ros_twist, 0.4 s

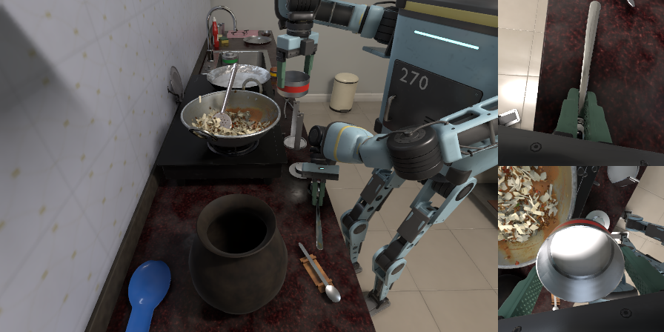R 400 -194 1155, 0 1 -100, -97 -25 -1, 93. L 385 -9 818, 33 55 -77, 86 -51 0, 9. Base. Camera 814 475 1453, -29 -73 -62, -92 38 -1

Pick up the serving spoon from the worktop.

right_twist: {linear: {x: 0.000, y: 0.000, z: 0.000}, angular: {x: 0.00, y: 0.00, z: 0.00}}
right_gripper: {position: 0.087}
left_twist: {linear: {x: 0.001, y: 0.000, z: 0.002}, angular: {x: 0.00, y: 0.00, z: 0.00}}
left_gripper: {position: 0.040}
cmd_vel: {linear: {x: 0.000, y: 0.000}, angular: {z: 0.000}}
